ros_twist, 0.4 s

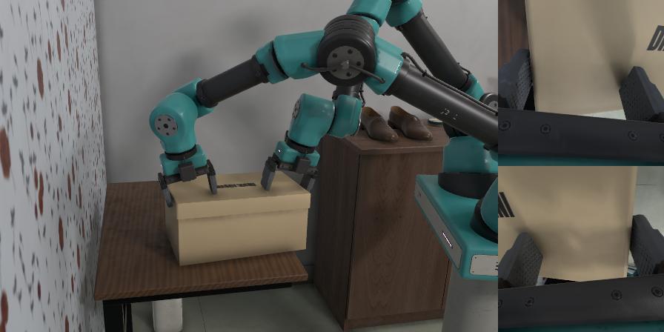R 540 87 888, 28 -3 -96, -88 -40 -25, 94. L 755 175 894, -14 -20 -97, -92 -34 21, 94. Camera 543 1277 1331, 7 -95 -32, -100 -8 2

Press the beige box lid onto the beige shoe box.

right_twist: {linear: {x: 0.000, y: 0.002, z: -0.022}, angular: {x: -0.09, y: 0.03, z: 0.00}}
right_gripper: {position: 0.094}
left_twist: {linear: {x: 0.000, y: 0.001, z: -0.034}, angular: {x: -0.09, y: 0.03, z: 0.01}}
left_gripper: {position: 0.094}
